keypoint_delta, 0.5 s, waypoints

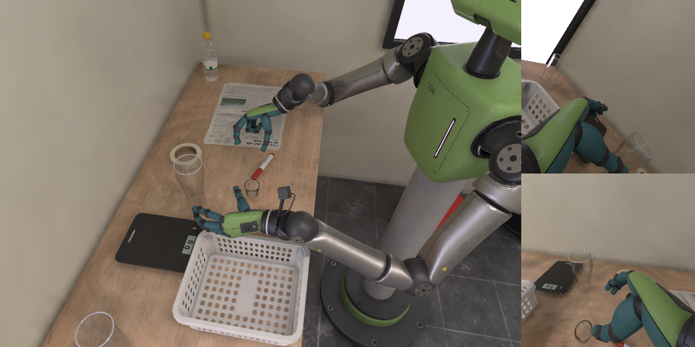R -37 707 757, -23 84 -49, -94 -6 34, 66, tips 15 6 124, 24 87 126, 6 87 125, -10 40 66, -21 39 60. L -117 687 530, -59 18 79, 80 3 60, 96, tips 15 12 123, 21 -106 124, 4 -106 125, -13 -107 122, -28 -104 102. Camera 893, -1 74 67, 100 1 0

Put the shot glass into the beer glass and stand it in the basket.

R484592425536521547524528539t500500500i500499500m500500500r500500500l501500500 L409545605522507502512513516
